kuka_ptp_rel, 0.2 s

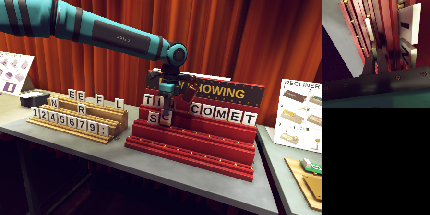R joints 55 4 96 0 79 46, 425 -528 151, 0 0 -100, 98 -20 0, 7. Camera -261 -570 400, 94 9 -32, 12 -99 9

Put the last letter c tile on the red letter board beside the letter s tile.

PTP_REL {A1 0.04, A2 -0.03, A3 0.48, A4 0.00, A5 -0.44, A6 -0.05}
GRIP(0.0)
